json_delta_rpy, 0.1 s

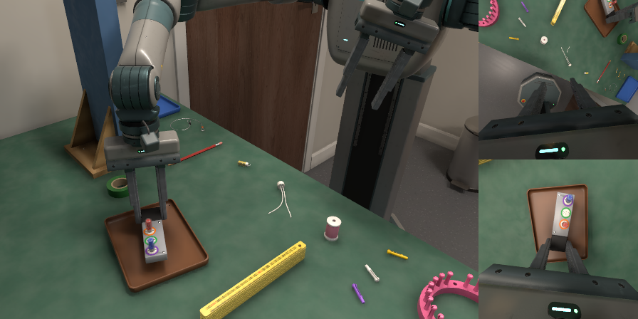R 788 -138 42, 7 7 -100, 80 -60 1, 37. L 449 111 252, 9 -24 -97, 42 -87 26, 62. Camera 1154 358 570, -66 -50 -55, -61 79 2

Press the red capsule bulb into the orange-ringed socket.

{"right": {"position": {"x": -0.7, "y": -0.6, "z": -5.0}, "grip": 0.21}}
